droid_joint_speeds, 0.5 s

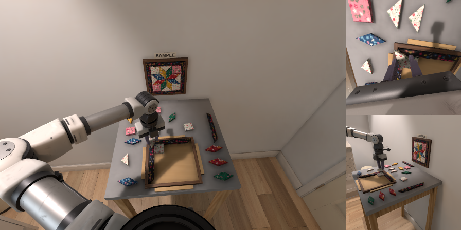R joints -65 93 100 117 93 79 106, 675 53 57, 2 0 -100, 37 -93 1, 31. Torso joints 673. Base. Head -4 46. Camera 250 -6 646, 70 -5 -72, -8 -100 0

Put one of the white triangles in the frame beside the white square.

[-0.17, 0.02, 0.10, 0.45, 0.13, -0.07, 0.36, 0.76, 0.000, 0.000, 0.000, 0.000, 0.00, 0.00]
